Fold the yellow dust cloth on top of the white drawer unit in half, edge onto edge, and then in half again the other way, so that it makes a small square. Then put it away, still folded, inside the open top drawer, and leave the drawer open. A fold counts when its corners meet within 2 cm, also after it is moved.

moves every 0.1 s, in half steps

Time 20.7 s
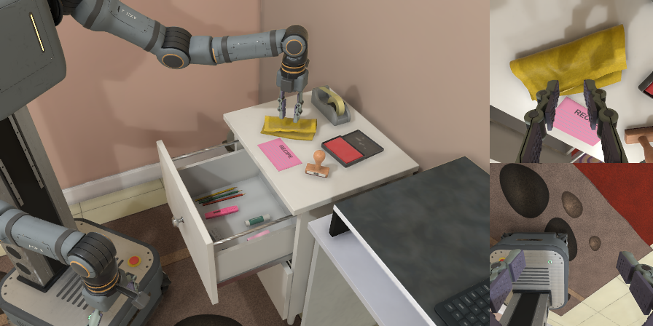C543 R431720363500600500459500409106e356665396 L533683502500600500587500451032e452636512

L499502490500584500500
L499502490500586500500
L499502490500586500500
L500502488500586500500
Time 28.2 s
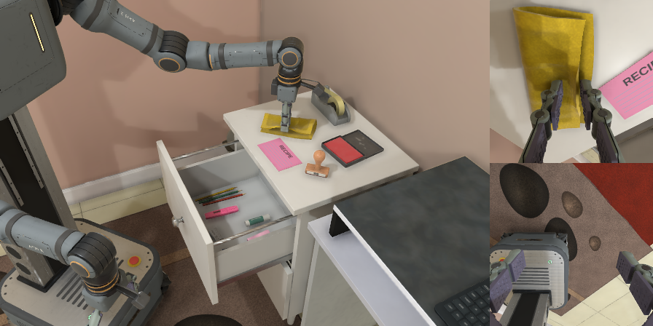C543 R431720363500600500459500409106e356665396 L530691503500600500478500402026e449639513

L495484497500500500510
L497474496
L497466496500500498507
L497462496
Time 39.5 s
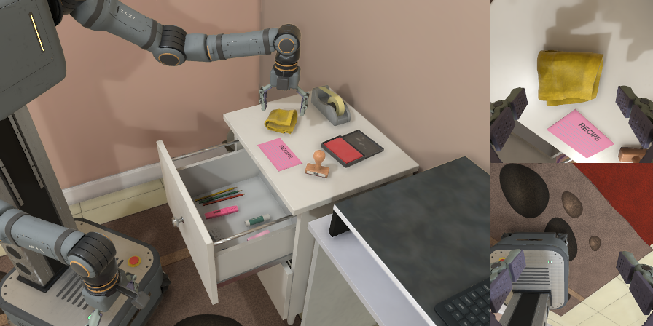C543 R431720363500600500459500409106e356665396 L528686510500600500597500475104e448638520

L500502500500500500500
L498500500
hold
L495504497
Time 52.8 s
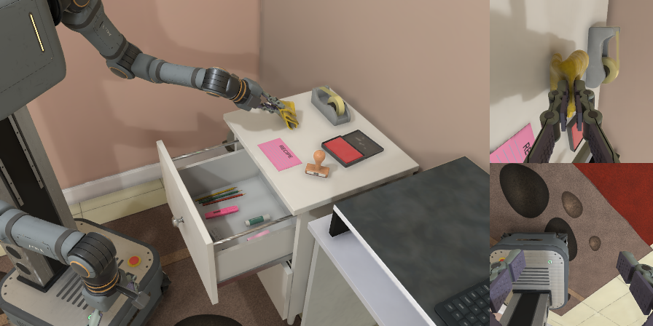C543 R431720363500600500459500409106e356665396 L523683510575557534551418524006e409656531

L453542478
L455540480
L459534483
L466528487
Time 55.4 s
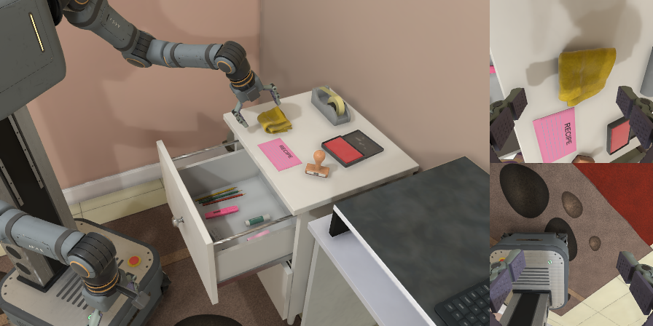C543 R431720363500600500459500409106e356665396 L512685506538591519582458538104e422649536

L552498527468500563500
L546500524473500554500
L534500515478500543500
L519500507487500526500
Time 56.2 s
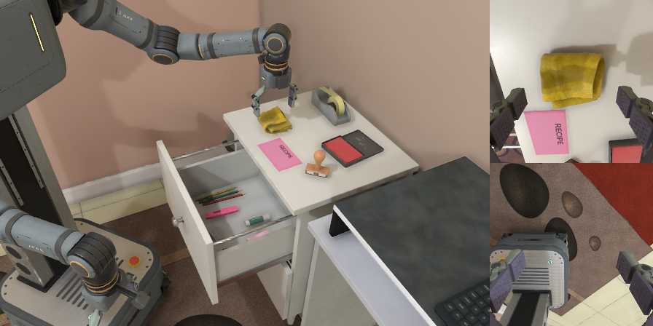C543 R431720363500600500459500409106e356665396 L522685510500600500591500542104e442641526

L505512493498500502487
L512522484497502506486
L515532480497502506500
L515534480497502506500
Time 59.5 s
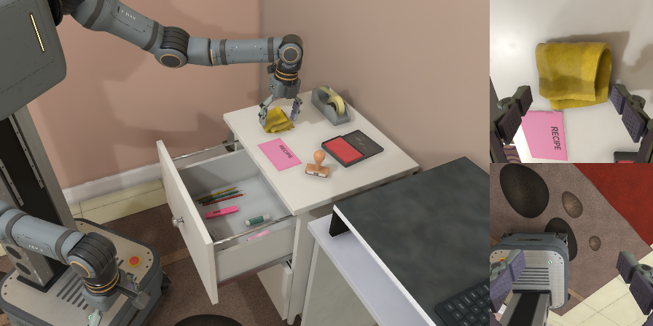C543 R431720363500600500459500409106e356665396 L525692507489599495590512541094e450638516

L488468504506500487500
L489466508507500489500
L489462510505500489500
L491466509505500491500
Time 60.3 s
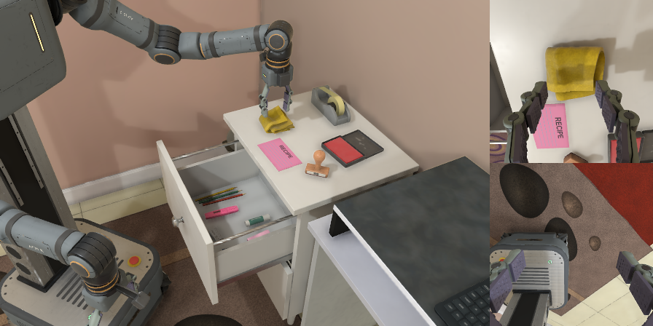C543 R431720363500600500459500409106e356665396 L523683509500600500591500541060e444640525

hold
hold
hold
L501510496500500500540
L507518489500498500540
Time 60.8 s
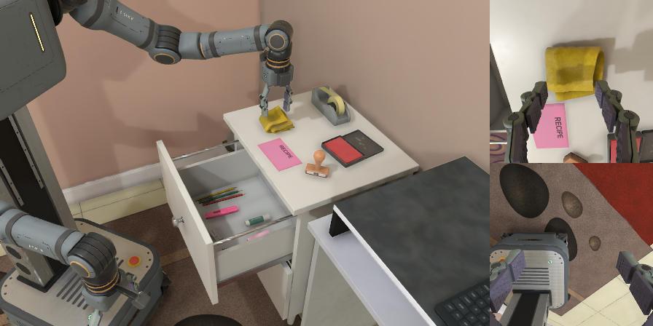C543 R431720363500600500459500409106e356665396 L523683509500600500591500541060e444640525

L510528486500498500540
L510532484500498500539
L507540489
L503544492
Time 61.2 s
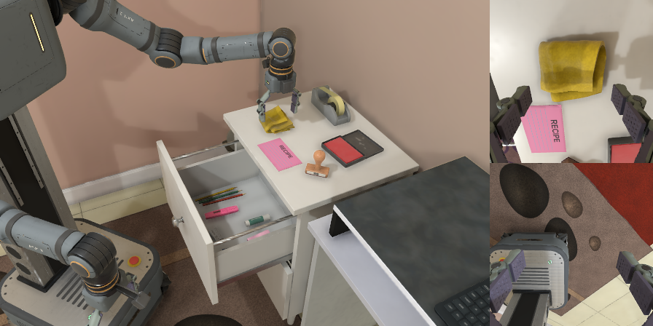C543 R431720363500600500459500409106e356665396 L525688507500600500591500542102e445641521

L499548496
L500546498
L498544500
L498536498502500500481
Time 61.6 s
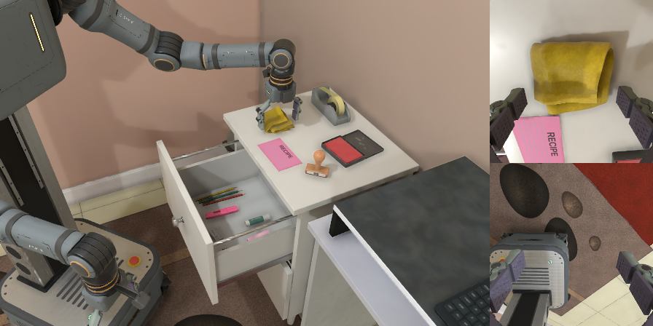C543 R431720363500600500459500409106e356665396 L525695507500600500591501542104e445642518

L498520500
L498500498500500500464
L498488500
L496486499500500500490
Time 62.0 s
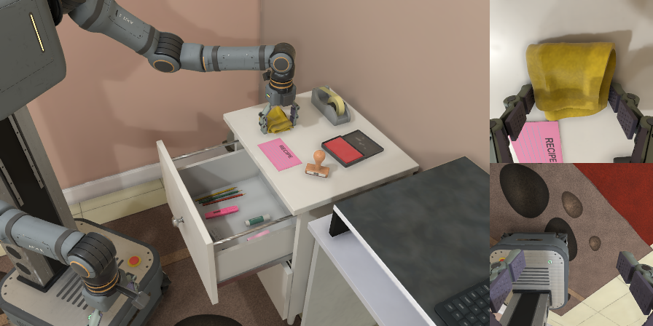C543 R431720363500600500459500409106e356665396 L525697507500600500591500542081e445642518

L496490501500500500490
L498494500500500500490
L498492500500500500490
L498494500500500500490
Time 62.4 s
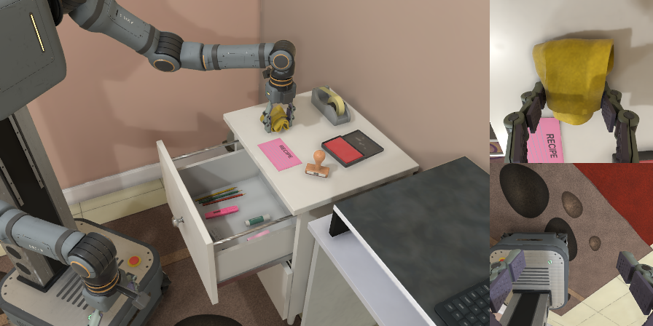C543 R431720363500600500459500409106e356665396 L525695507500600500591500542059e445642518

L498496498500500500490
L498498498500500500510
L498502498
L498506500500500500540
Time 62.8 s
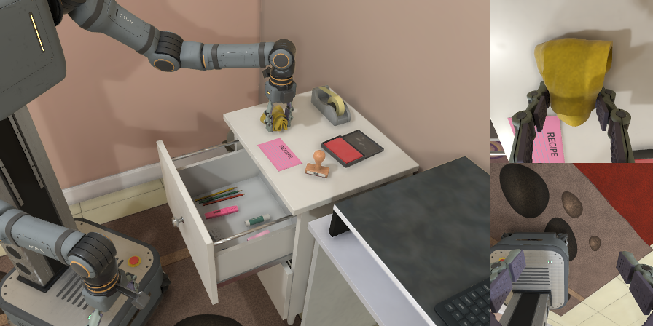C543 R431720363500600500459500409106e356665396 L525695507500600500591500542051e445642518

L498510500500500500540
L498510500500500500540
L498506498500500500529
L498498498
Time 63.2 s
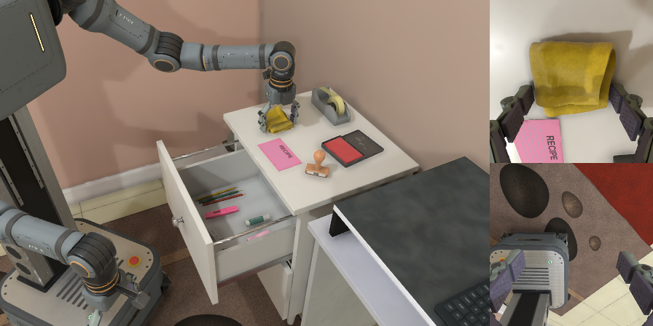C543 R431720363500600500459500409106e356665396 L525696507499600500591501542098e445642518

L498482498
L498466500500500498470
L498458500
L496456501500500500460
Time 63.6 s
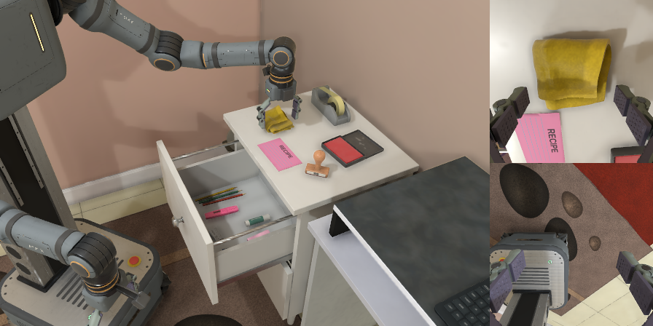C543 R431720363500600500459500409106e356665396 L525693507500600500591500542100e445642519

L494454503
L495452509
L492460515
L489470520
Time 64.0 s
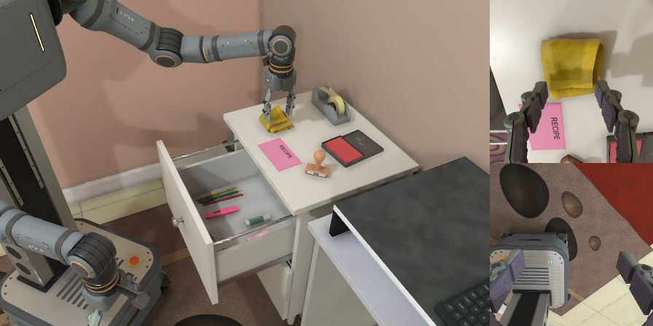C543 R431720363500600500459500409106e356665396 L525684508500600500591500542060e445640522

hold
hold
hold
hold
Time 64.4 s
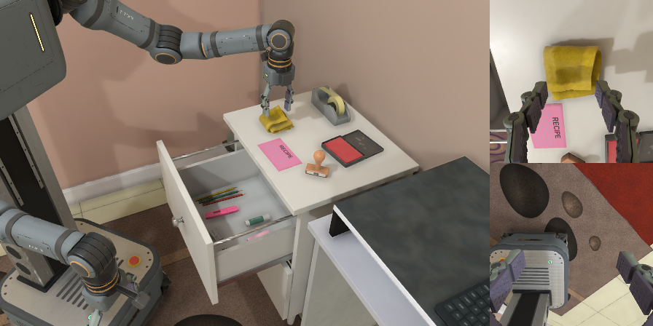C543 R431720363500600500459500409106e356665396 L524683510500600500591500542060e445639524

L496498513500502500460
L494496527500502498460
L492496546502500498460
L491496554502500498460
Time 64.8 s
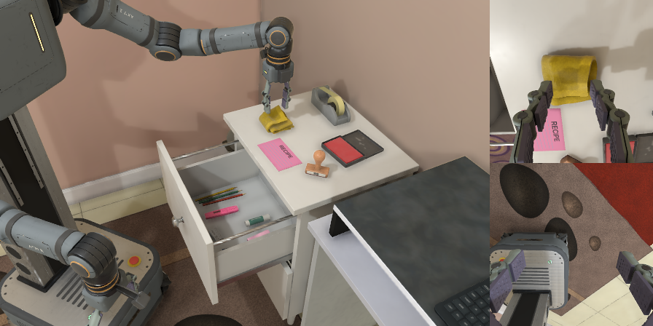C543 R431720363500600500459500409106e356665396 L523682513500600500591500542048e444639527

L490506548500500500466
L494516533
L498528514500500500500
L503532504
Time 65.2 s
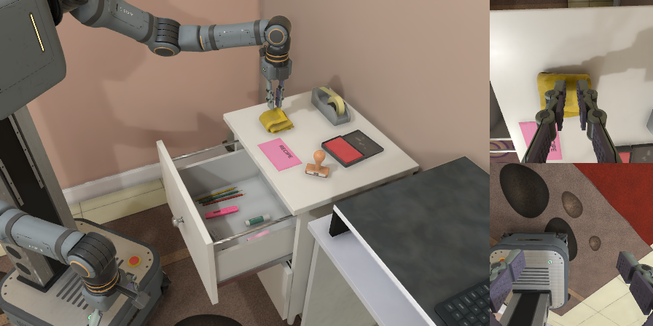C543 R431720363500600500459500409106e356665396 L523685520500600500591500542014e442637531

L504534497
L503534495
L501532496
L500528498
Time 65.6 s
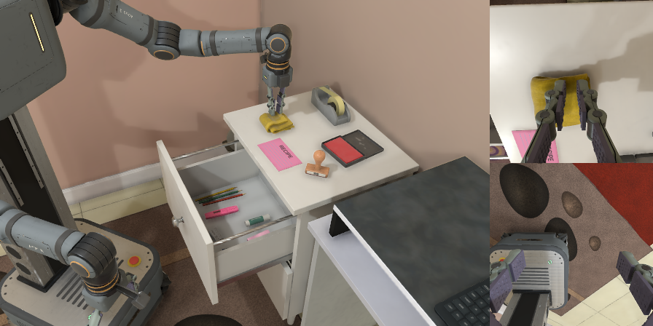C543 R431720363500600500459500409106e356665396 L524690519500600500591500542014e443639529

hold
L498506498
L498490498
L498474498500500500526
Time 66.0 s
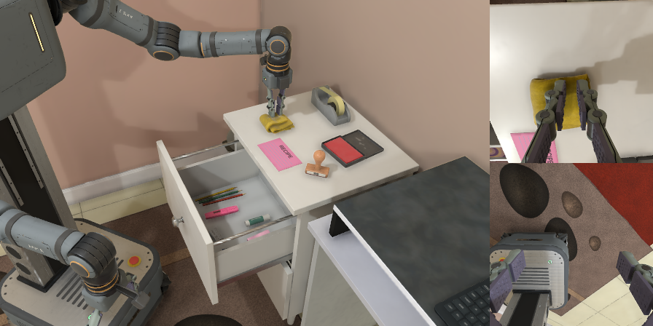C543 R431720363500600500459500409106e356665396 L523690519500600500591500542014e442639528

L499458494
L496448488
L496456470
L494470454
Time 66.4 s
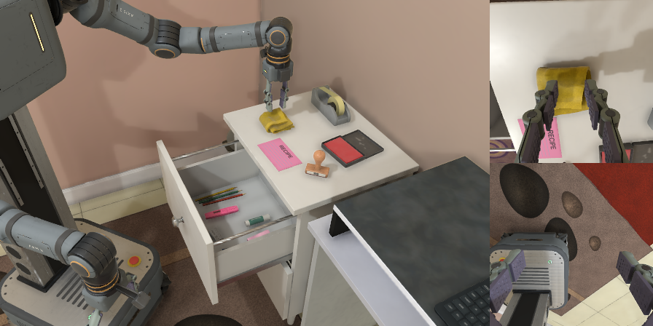C543 R431720363500600500459500409106e356665396 L523683517500600500591499542040e443638529

L495484448
L494492454
L494496471
L496500484
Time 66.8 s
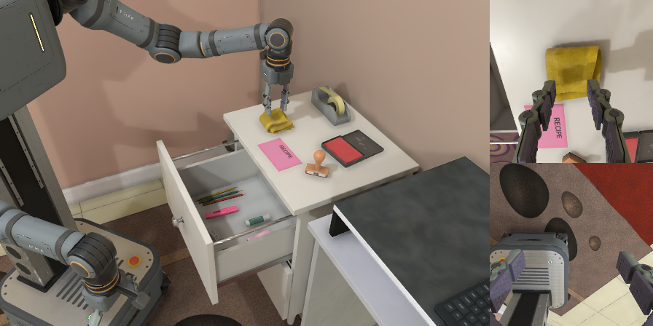C543 R431720363500600500459500409106e356665396 L523682510500600500591500542040e444639525

hold
hold
hold
L498510500
L498522500
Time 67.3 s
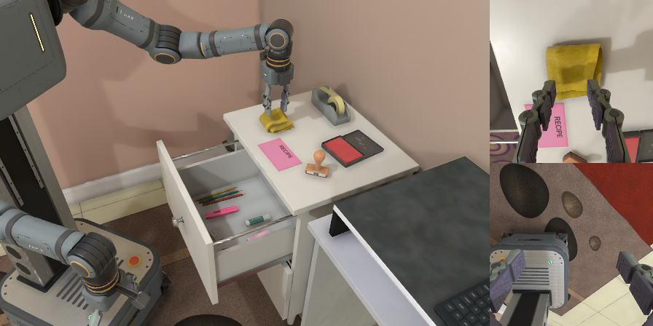C543 R431720363500600500459500409106e356665396 L523682509500600500591500542040e444640525

L498532500
L498536498
L498534498
L498532498
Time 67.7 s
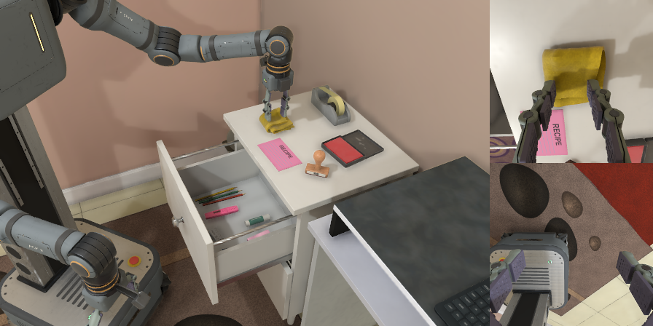C543 R431720363500600500459500409106e356665396 L523687509500600500591500542040e443641524

L498528498
L498524500
L498516500
hold
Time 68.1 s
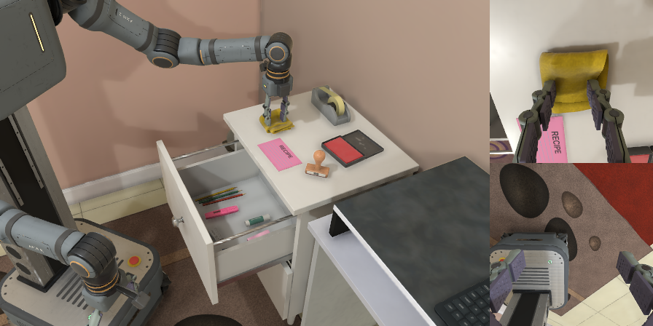C543 R431720363500600500459500409106e356665396 L523691509500600500591500542040e443642523

hold
L498504500500500500490
L498504500500500500490
L498506500500500500490
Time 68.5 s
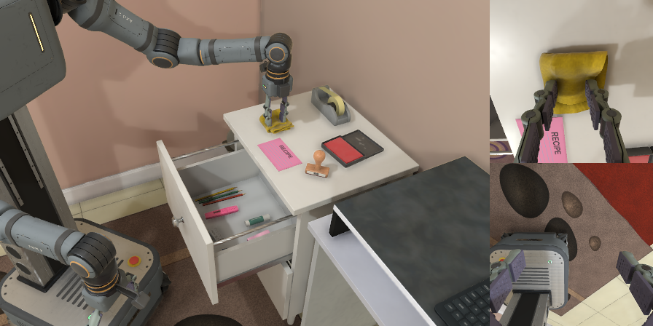C543 R431720363500600500459500409106e356665396 L523691509500600500591500542031e443642523

hold
L498506498500500500497
hold
L498504498500500500490
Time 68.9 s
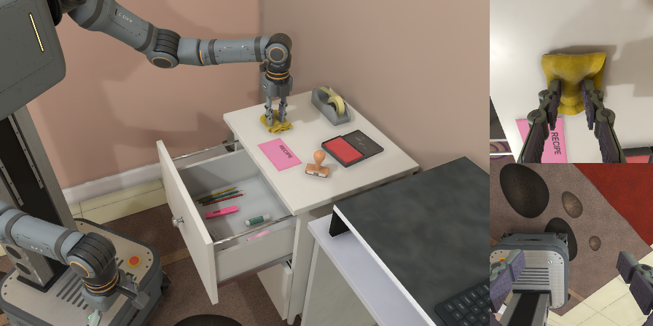C543 R431720363500600500459500409106e356665396 L523691509500600500591499542027e443642523

hold
L498506500
L498506500498500500497
hold
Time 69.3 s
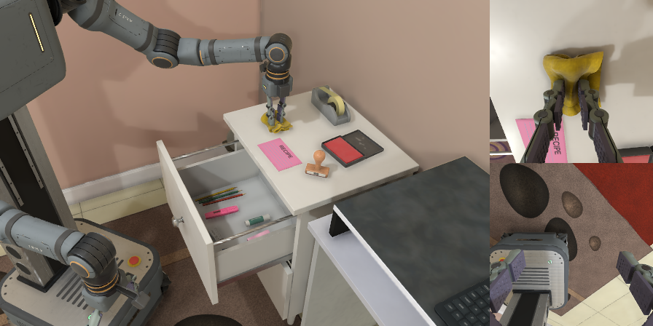C543 R431720363500600500459500409106e356665396 L523691509500600500591499542016e443642523

hold
hold
L498506500500500500492
L498504500500500500492
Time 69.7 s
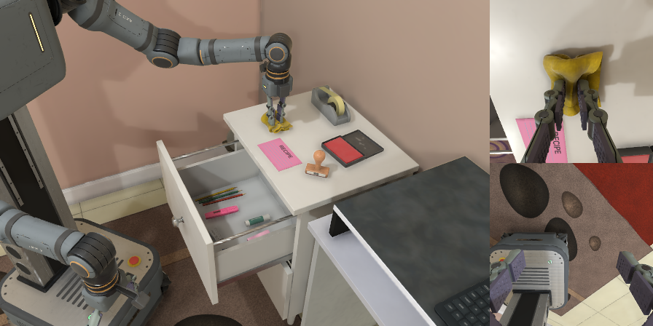C543 R431720363500600500459500409106e356665396 L523691509500600500591500542013e443642523

L498504500500500500493
L498504500500500500494
L498504500500500500494
L498504500500500500495
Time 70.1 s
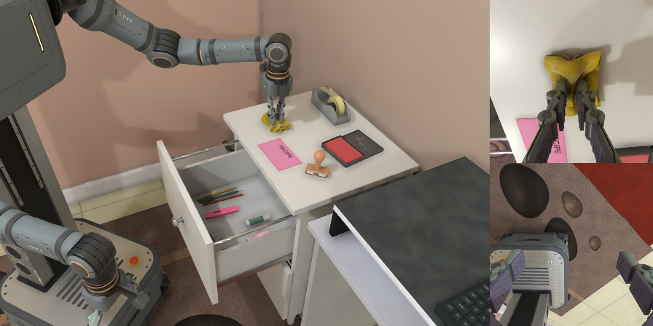C543 R431720363500600500459500409106e356665396 L523691509501600500591500542010e443642523

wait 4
L498494500
L498484500
L498470500
L498460500
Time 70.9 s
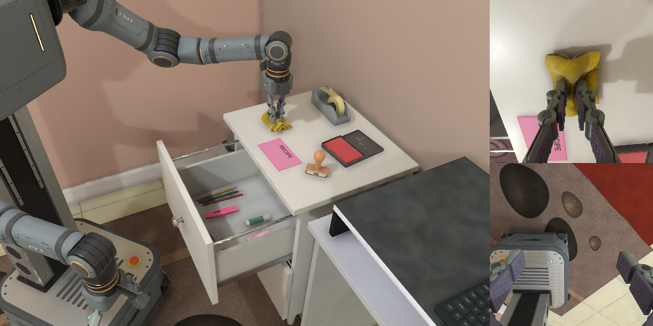C543 R431720363500600500459500409106e356665396 L523690509501600500591500542010e443641524

L496460499
L496466499
hold
L498490500
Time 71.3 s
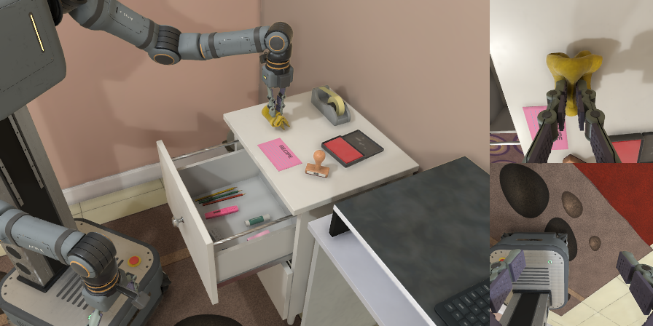C543 R431720363500600500459500409106e356665396 L523684509501600500591500542010e444640525

hold
hold
hold
L490492489
L483486476
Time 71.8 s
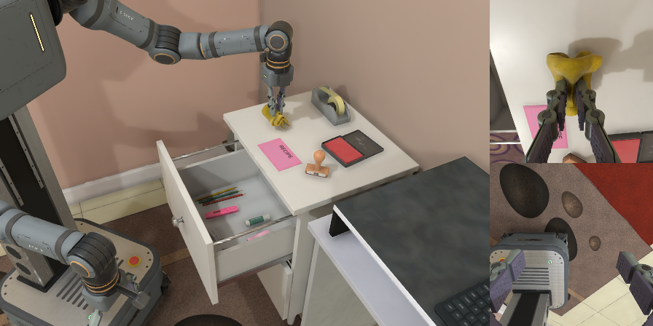C543 R431720363500600500459500409106e356665396 L523683509500600500591500542010e444640525

L470478458
L458476441
L443480423496500499500
L429490409490500497500
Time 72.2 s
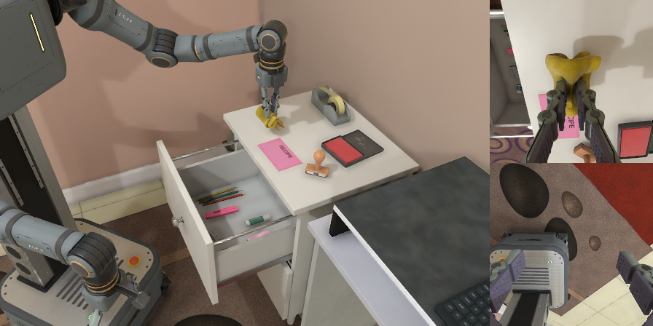C543 R431720363500600500459500409106e356665396 L517679501501600500591499542010e441643524

L419496396485500496500
L414500391483500494500
L412502387483500494500
L412504387483500494500
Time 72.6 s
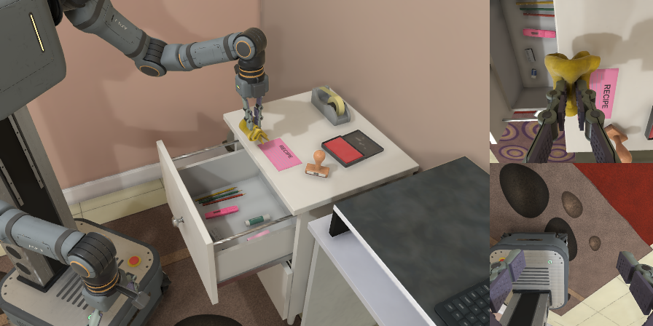C543 R431720363500600500459500409106e356665396 L504679484505600492591499542010e433650523

L416510392483500494500
L424522402483500494500
L441548421492500499500
L458574445503500504500
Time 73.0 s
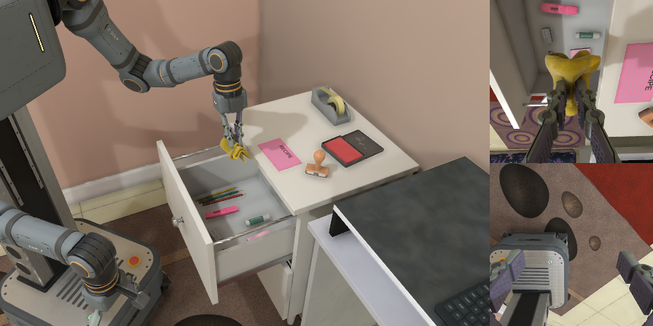C543 R431720363500600500459500409106e356665396 L493681469508598485591499542010e422658514

L477604467513500506500
L490624483517500508500
L497636492519500507500
L500640498519500507500
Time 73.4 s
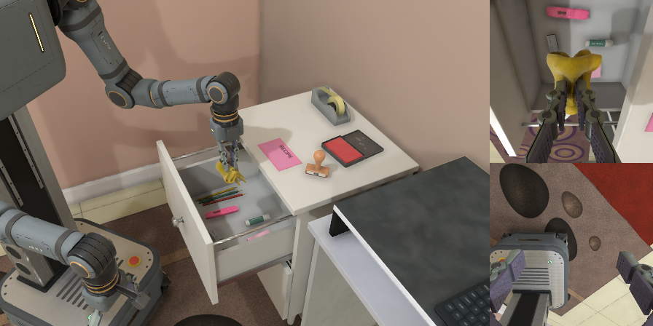C543 R431720363500600500459500409106e356665396 L489700463503600492591500542010e415662502

L502640500517500506500
L504640501513500504500
L505636503
L505630505
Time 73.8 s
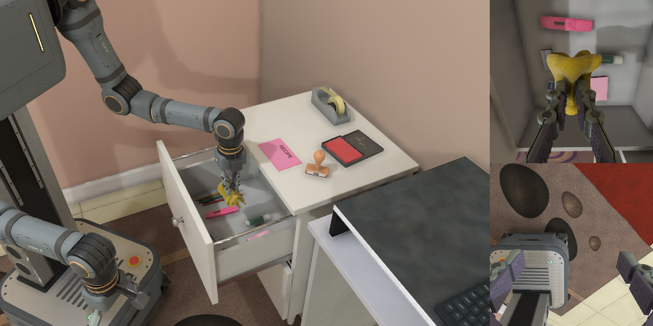C543 R431720363500600500459500409106e356665396 L490723463499600500591501542010e415662495

L505614505
L505596505
L505574503
L503554504
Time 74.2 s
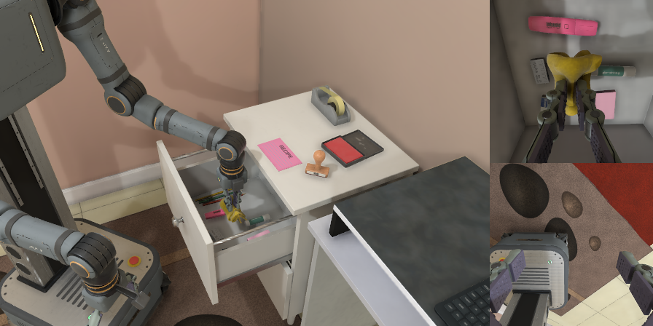C543 R431720363500600500459500409106e356665396 L491740464499600500591500542010e418662493

L502532502
hold
hold
hold
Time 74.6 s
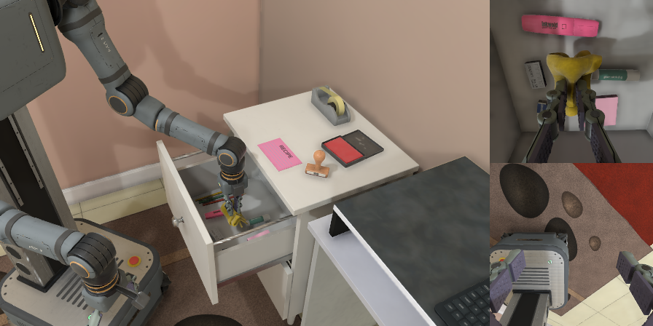C543 R431720363500600500459500409106e356665396 L491744464500600500591500542010e419661492

hold
hold
hold
L502502502
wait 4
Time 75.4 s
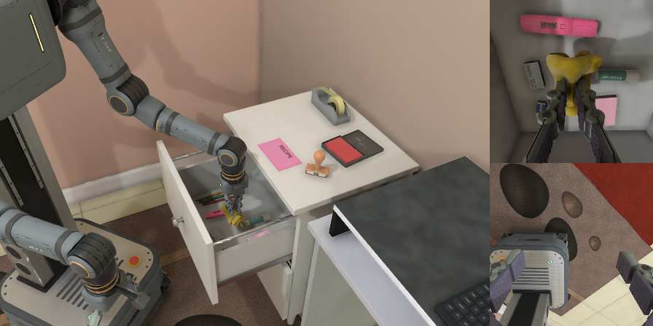C543 R431720363500600500459500409106e356665396 L491744464500600500591500542010e420661492

L500512502
L501526504
L501536504
L499540504
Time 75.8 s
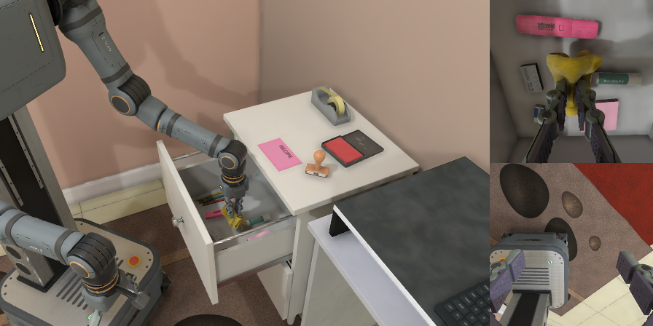C543 R431720363500600500459500409106e356665396 L492748465500600500591500542010e421660492

L496536501500500498500
L492528497
L485524494
L483522494
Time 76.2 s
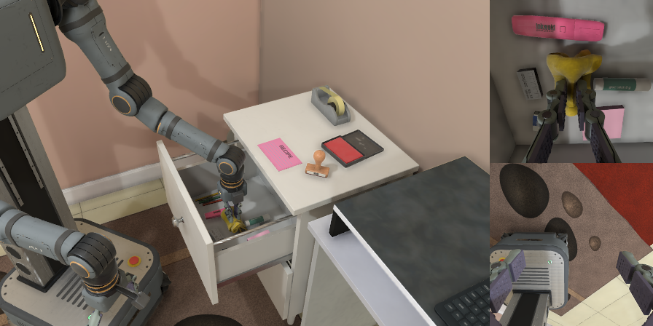C543 R431720363500600500459500409106e356665396 L490752464501600500591499542010e422660491

L485522494
L487520494
L491514495
hold
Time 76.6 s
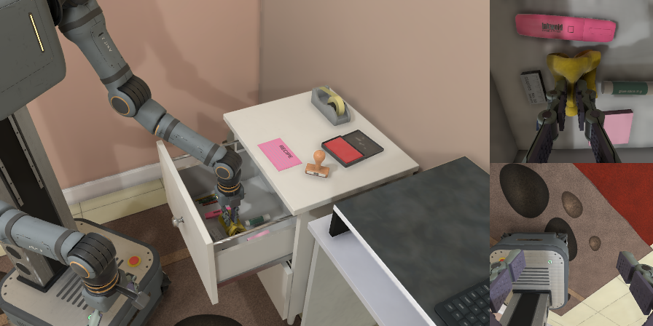C543 R431720363500600500459500409106e356665396 L488755463501600500591499542010e422660490

hold
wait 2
L498506502
L498512502
L498516502
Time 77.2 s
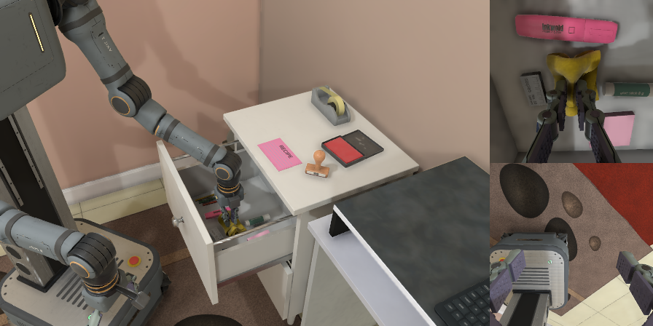C543 R431720363500600500459500409106e356665396 L488756463500600500591499542010e422660489

L500516500
L500516500
L500516500
L500518500
